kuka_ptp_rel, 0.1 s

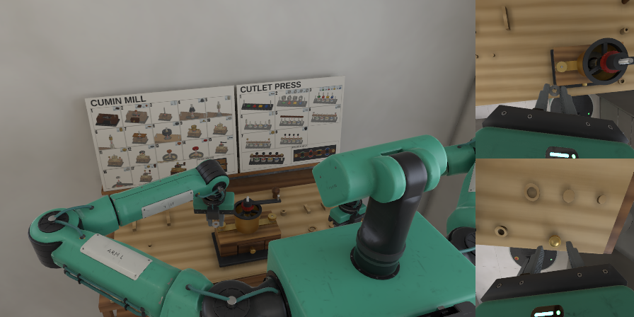R joints 104 52 -119 128 -94 71 61, 442 -225 69, 0 0 -100, 22 -97 0, 46. L joints 97 51 -91 126 -97 83 58, 504 183 178, 23 -7 -97, -30 -95 0, 22. Torso joints 646. Camera -290 343 932, 80 -23 -55, -27 -96 0

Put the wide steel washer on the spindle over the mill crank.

L: PTP_REL {A1 0.82, A2 -3.13, A3 0.95, A4 -1.77, A5 1.24, A6 1.03, A7 1.29}
L: GRIP(0.0)
